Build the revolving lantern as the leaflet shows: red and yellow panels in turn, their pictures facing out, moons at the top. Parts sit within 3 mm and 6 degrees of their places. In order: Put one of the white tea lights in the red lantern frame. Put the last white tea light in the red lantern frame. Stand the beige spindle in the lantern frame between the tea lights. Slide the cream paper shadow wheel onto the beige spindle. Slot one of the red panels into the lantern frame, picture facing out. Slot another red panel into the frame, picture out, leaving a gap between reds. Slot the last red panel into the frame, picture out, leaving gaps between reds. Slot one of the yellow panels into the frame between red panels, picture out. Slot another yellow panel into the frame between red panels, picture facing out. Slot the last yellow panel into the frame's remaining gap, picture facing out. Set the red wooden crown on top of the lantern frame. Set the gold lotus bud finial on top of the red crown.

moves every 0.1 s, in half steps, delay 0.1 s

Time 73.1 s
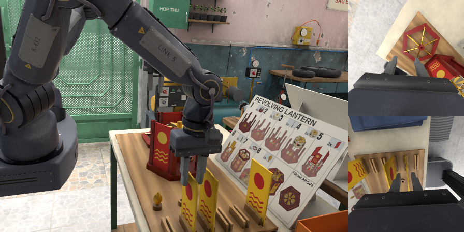C518 R517587389500600500406500466028e457481367 L483568540499600500580501440048e409483547

hold
hold
hold
hold
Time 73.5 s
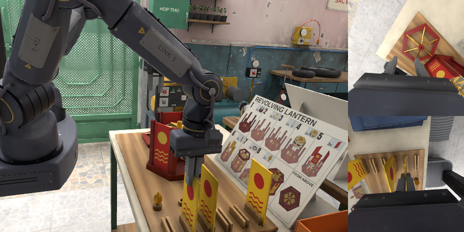C518 R517587389500600500406500465004e457481367 L483568540499600500580501440048e409483547

hold
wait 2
R498484501
R498464501
R498432501
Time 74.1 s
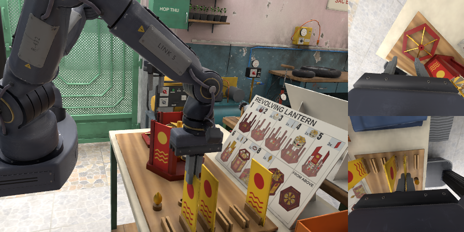C518 R517585389500600500406500465003e457481368 L483568540499600500580501440048e409483547

R498406501
R494386511500502500500
R488382529500506500500
R481390553500510500500
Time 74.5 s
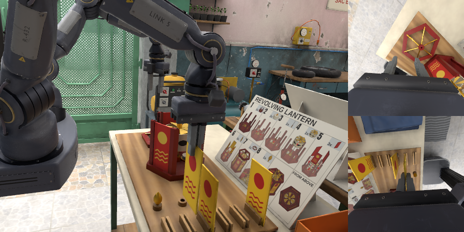C518 R516564391500600500406500467003e449475370 L483568540499600500580501440048e409483547

R474410576500514500500
R467430597500516500500
R464446609500518500500
R461460614501520502500e517500515
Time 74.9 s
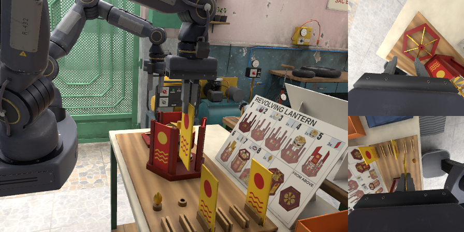C518 R512548405501600500403501475003e442470374 L483568540499600500580501440048e409483547

R460466617501520502500e527504517
R460466617501520502500
R459466619500522500500
R460468615500522500500
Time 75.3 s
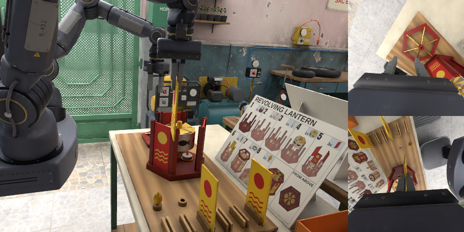C518 R504540430500600500401500489003e446470378 L483568540499600500580501440048e409483547

R459466617502520499500
R461466614502520499500
R460468615500520500500
R463478607500520500500
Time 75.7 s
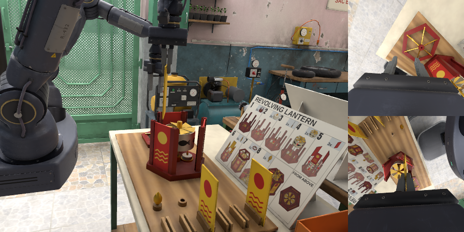C518 R495532458500600500400500507003e454471388 L483568540499600500580501440048e409483547

R467494592500516500500
R477520564503512501500
R486544534
R494544511502502499500
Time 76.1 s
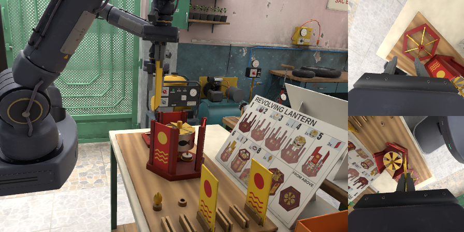C518 R490533475500600500402500517003e460474402 L483568540499600500580500440048e409483547

R496530502
R499512498
hold
hold
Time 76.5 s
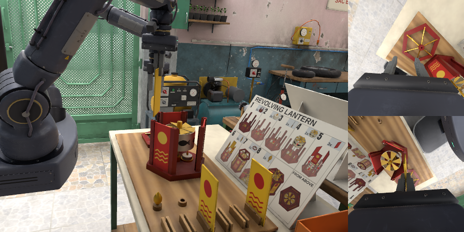C518 R489539476500600500402500518003e461474403 L483568540499600500580500440048e409483547

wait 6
R498500496
hold
hold
hold
R498506496
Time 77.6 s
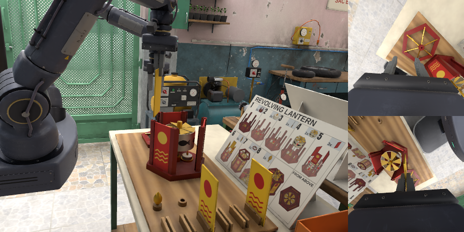C518 R489539476500600500402500517003e461474403 L483568540499600500580500440048e409483547

R498514494502502499500
R498522494
R498530496
R499550498e519514503
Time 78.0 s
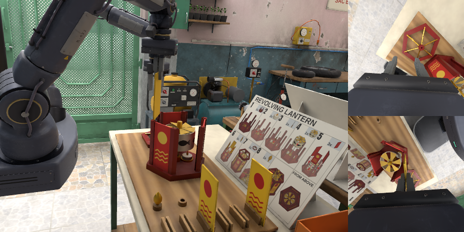C518 R489542475501600501402500518003e461474402 L483568540499600500580500440048e409483547

R499568498
R499584498
R497594499500500500500
R497598497
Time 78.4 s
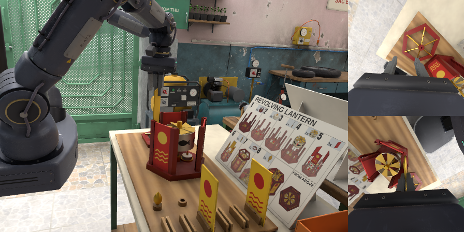C518 R489558475500600501402500518003e465477403 L483568540499600500580500440048e409483547

R498596496
R498580496
R499564498
R499542498
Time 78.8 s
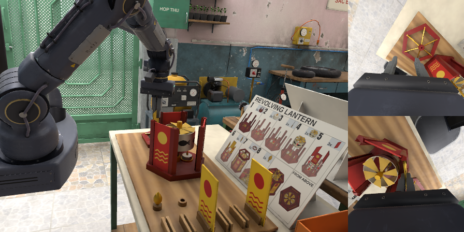C518 R489577475500600501402500518003e470482407 L483568540499600500580500440048e409483547

R499524498
R499510498
hold
hold
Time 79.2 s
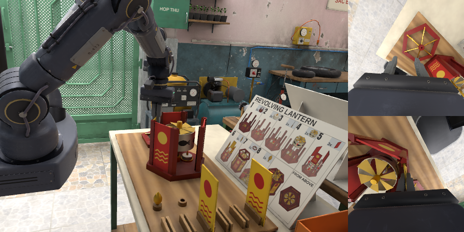C518 R489582476500600500402500518003e472484409 L483568540500600500580500440048e409483547

R498504496500500500517
hold
hold
hold
R498500501502500499500
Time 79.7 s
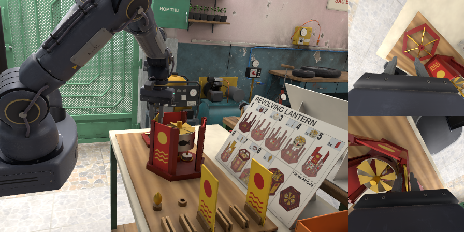C518 R489582475500600500402500518020e472484409 L483568540499600500580500440048e409483547

hold
R497490499
R499476498
R499454498
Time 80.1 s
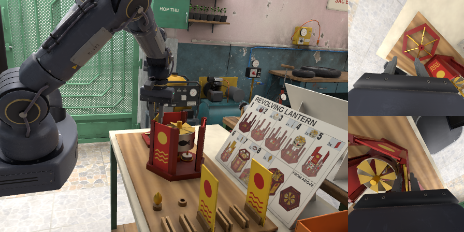C518 R489581475500600501402500518020e472484409 L483568540499600500580500440048e409483547

R501426497
R506418482500498500508e481480467
R517428463500492500500e482482453
R530454433500488500500
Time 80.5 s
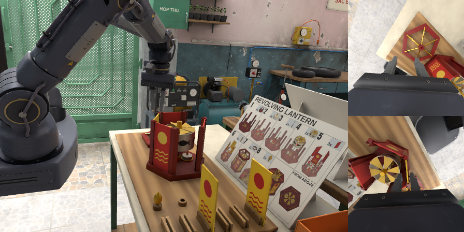C518 R490567473501600501401500517020e468480404 L483568540500600500580500440048e409483547

R542480409500484500500
R549498395498480501500
R552504391498480501500
R552504391500480500500
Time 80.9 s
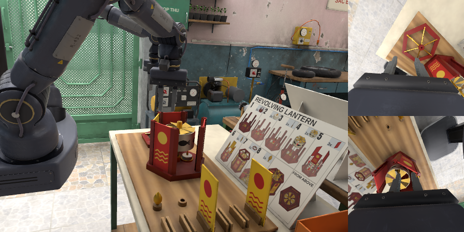C518 R500563454500600501400500504028e464477391 L483568540499600500580500440048e409483547

R554504386500480500500
R552504387500480500500
R552504387499478498500
R552504391497478499500
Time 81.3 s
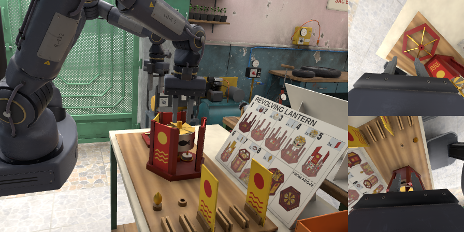C518 R510564433500600501400500492028e459477380 L483568540499600500580500440048e409483547

R554504390497480499500
R553506389500480500500e503520462
R551506389500480500500
R545518401499482498500
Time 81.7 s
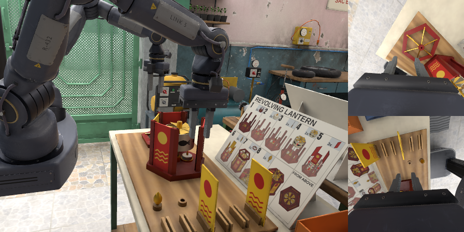C518 R522566407500600501403500475028e458479372 L483568540499600500580500440048e409483547

R532538428499486498500
R519548457497492499500
R509544481498496501500
R502526495
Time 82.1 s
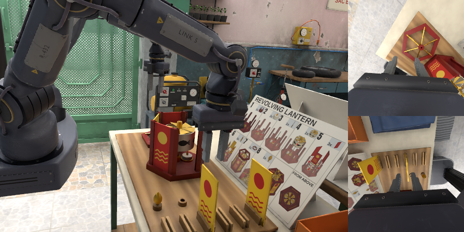C518 R529574393500600500406500466028e461484367 L483568540499600500580501440048e409483547

hold
hold
hold
hold
hold
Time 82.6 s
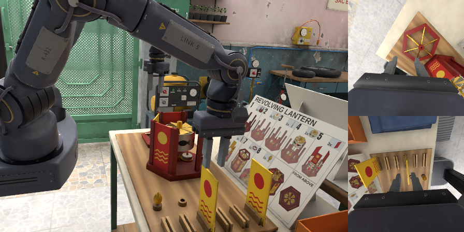C518 R529576393499600500406500466028e462486366 L483568540499600500580501440048e409483547

hold
hold
R496498502
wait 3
R496508502
R496520502
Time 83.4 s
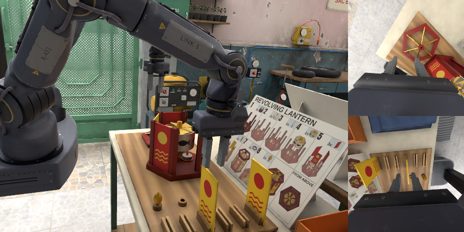C518 R529576393500600500406500466028e462486366 L483568540499600500580501440048e409483547

R496536502
R496544500
R497540499
R497526499
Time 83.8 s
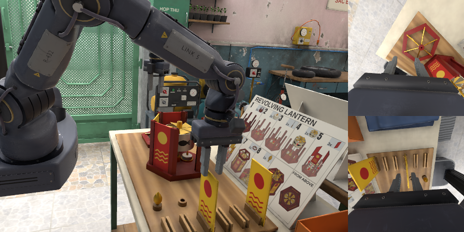C518 R528583393499600500406499466028e465488366 L483568540499600500580501440048e409483547

R498512501
hold
R498498501
R498498501501498497472
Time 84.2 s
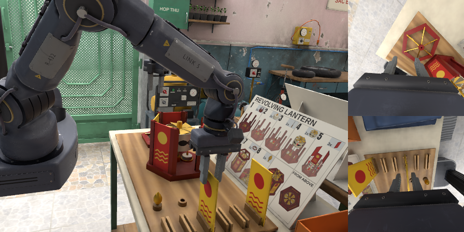C518 R528587393499600500406499466028e466489366 L483568540499600500580501440048e409483547

hold
R497498499500500500500
hold
hold
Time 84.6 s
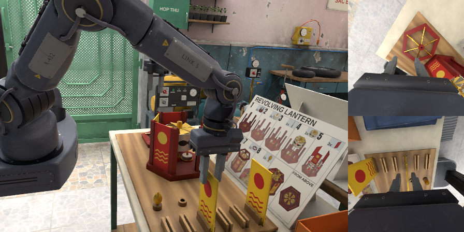C518 R528587393500600500406500465022e466489366 L483568540499600500580501440048e409483547

hold
hold
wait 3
R498484501
R498466501
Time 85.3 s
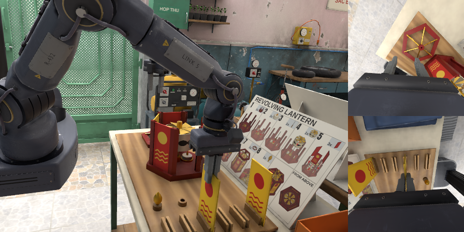C518 R528587393500600500406500466003e466489366 L483568540499600500580501440048e409483547

R498440501
R498416505500504500500
R498398520500516500500
R496396541500532500500
